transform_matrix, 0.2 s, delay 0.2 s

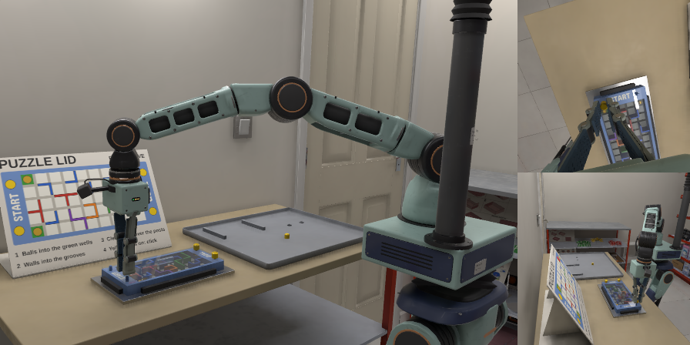R 426 559 75, 1 0 -100, 100 0 1, 15. Base. Camera -516 1041 459, 73 -67 -17, -67 -74 3
matrix: 0.003 1.000 0.011 0.426 1.000 -0.003 -0.005 0.559 -0.005 0.011 -1.000 0.075; gripper: 0.015
base: 0.000 0.000 0.000

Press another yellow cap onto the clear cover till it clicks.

matrix: 0.003 1.000 0.011 0.425 1.000 -0.003 -0.005 0.558 -0.005 0.011 -1.000 0.070; gripper: 0.008
